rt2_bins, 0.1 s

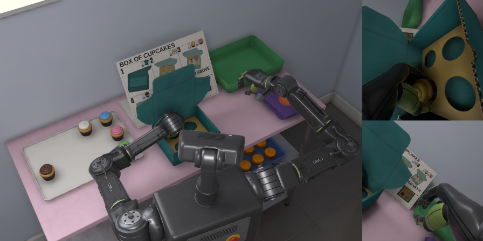R 503 -385 207, 40 13 -91, 87 27 42, 22, tips 15 28 125, 24 65 125, 6 65 126, -10 40 66, -21 39 59. L 536 -84 43, 31 24 -92, -67 75 -3, 50, tips 15 -14 125, 23 -79 126, 6 -79 125, -10 -41 62, -22 -40 56. Base. Camera -599 313 1422, 63 -24 -74, -37 -93 -1

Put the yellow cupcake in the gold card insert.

0 128 128 128 128 128 128 196 128 128 128 128 128 128 128 128 128 128 128 128 128 128 128 128 128 128 128 129 128 128 128 130 128 128 126 128 128 128 128 128 128 128 128 128 128 128 128 128
